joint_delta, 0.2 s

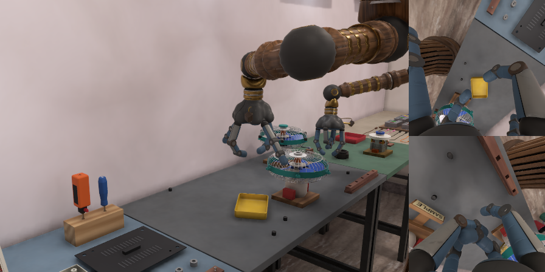R joints 78 73 -114 118 77 -75 -52, 477 -324 133, -11 21 -97, -7 97 22, 0, tips 0 20 147, 25 0 179, 0 -23 111, -25 0 179. L joints 95 88 -102 140 80 -84 -60, 397 421 298, -1 -1 -100, 27 96 -1, 44, tips 0 32 163, 146 0 157, 0 -32 163, -146 0 157. Torso joints 478. Base. Camera -298 1415 653, 65 -72 -24, -74 -67 0

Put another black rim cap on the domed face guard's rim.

R549514459511430514558500t500511484i500500500m500497502r500500500 L499499498499497500500499m500500500r500500500 T502 B500500500
